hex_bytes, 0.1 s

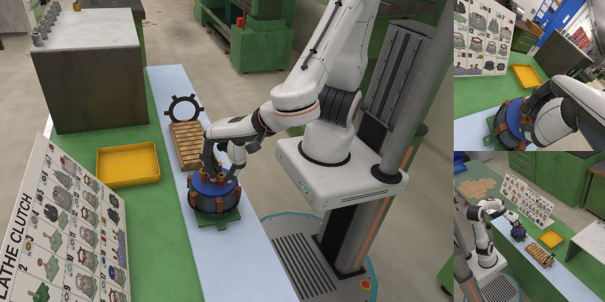R 6 520 618, -6 100 5, -80 -8 59, 20, tips 22 46 177, 34 87 178, 9 87 178, -14 57 94, -30 55 85. Base. Camera 1498, 2 59 81, 100 -4 0

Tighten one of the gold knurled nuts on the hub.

80B7FB8068047CEA52E0F8038357F08008008007FA7DE7F28008008008028017F1800800800
